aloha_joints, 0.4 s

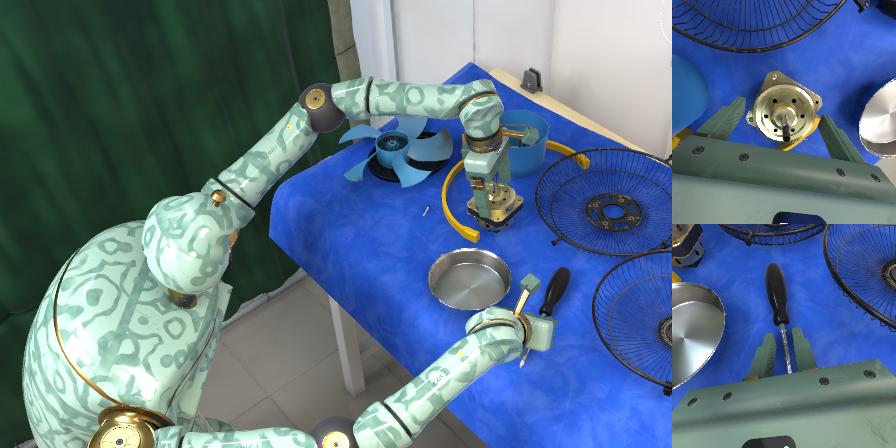R joints 115 -6 -63 41 -115 66 -51, 809 132 30, 35 68 -64, 92 -36 13, 24. L joints -22 138 48 60 -88 98 -41, 731 407 75, 15 -5 -99, -33 -94 0, 98. Torso joints 7. Camera 741 -851 1253, -18 69 -70, 98 14 -12
[-0.383, 2.408, 0.831, 1.052, -1.532, 1.712, -0.719, 0.89, 2.008, -0.103, -1.102, 0.722, -2.001, 1.144, -0.887, 0.22, 0.007]

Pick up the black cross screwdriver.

[-0.381, 2.404, 0.830, 1.065, -1.534, 1.700, -0.707, 0.62, 1.994, -0.106, -1.106, 0.722, -2.004, 1.129, -0.885, 0.22, 0.007]
